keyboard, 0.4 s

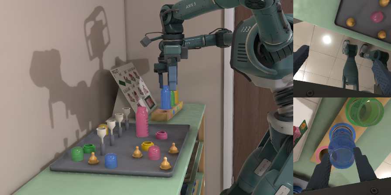R 89 305 1936, 0 100 0, 88 0 47, 39. L 78 175 1140, 0 100 0, 11 0 99, 110. Base. Camera 468, -1 19 98, 100 3 0

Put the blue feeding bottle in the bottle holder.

R> f25 x5
